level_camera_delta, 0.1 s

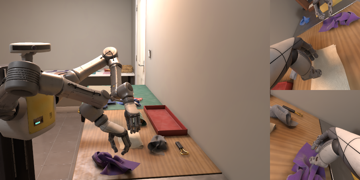R -64 497 1037, 10 99 5, 97 -8 -23, 22, tips 15 31 135, 25 70 135, 7 70 135, -11 70 131. L -21 504 1302, 1 100 -4, -43 4 90, 38, tips 14 -23 134, 25 -78 135, 7 -78 135, -11 -79 132. Base. Camera 571, 0 21 98, 100 -1 0

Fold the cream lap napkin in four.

R500500500500500500501t500500500 L497502508502511501501t500500500i500500500m500500500r500500500 B500500500
